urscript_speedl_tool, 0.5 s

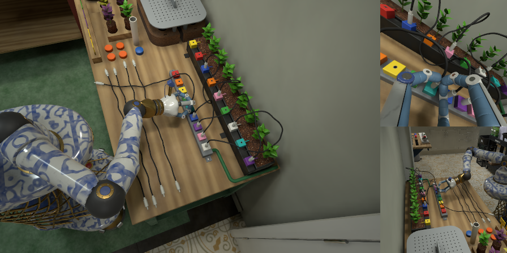R 89 838 492, 84 37 38, 42 -2 -91, 3, tips 0 -13 134, 1 3 134, -10 6 133. Base. Camera 929, 9 90 42, 100 -9 0

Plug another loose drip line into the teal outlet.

speedl(in_tool([-0.027, 0.000, 0.012, 0.00, 0.00, 0.00]), a=5)
rq_move(255)
set_thumb([0.000, 0.000, 0.000])
set_index([0.000, 0.000, 0.000])
set_middle([0.000, 0.000, 0.000])
set_base([0.000, 0.000, 0.000])
